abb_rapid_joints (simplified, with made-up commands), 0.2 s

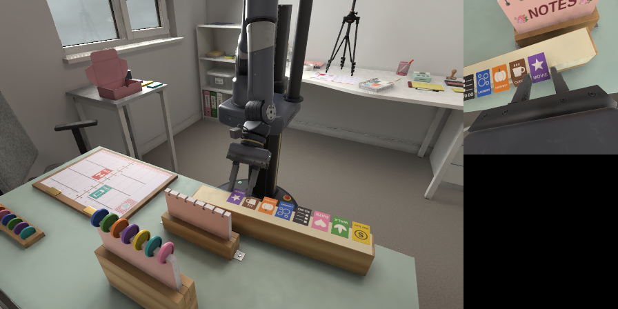R joints -30 51 108 47 -22 155, 515 189 855, 64 5 -77, 8 -100 0, 42. Torso joints 541. Base. Camera 977 420 1293, -74 -41 -53, -48 88 -1
MoveAbsJ [-29.6,50.6,107.8,47.0,-22.0,154.9], v10, fine, tool0;
g_MoveTo 42.0;
Set_torso [540.8];
Set_base [0.0,0.0,0.0];

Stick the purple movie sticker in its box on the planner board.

MoveAbsJ [-29.4,50.5,107.9,45.5,-22.1,156.4], v30, fine, tool0;
g_MoveTo 26.0;
Set_base [0.0,0.1,0.0];
